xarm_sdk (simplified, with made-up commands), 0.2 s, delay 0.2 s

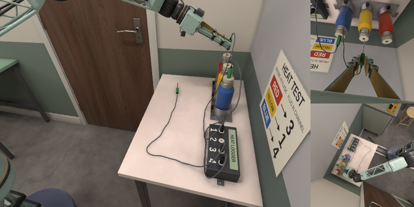R 1028 783 356, 86 1 -51, 1 100 3, 16. Camera 945 -158 731, -24 73 -64, 96 26 -7
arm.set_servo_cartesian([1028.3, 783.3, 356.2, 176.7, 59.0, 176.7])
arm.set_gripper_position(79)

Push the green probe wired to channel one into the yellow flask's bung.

arm.set_servo_cartesian([1041.2, 783.1, 349.9, 179.3, 62.0, 178.9])
arm.set_gripper_position(0)
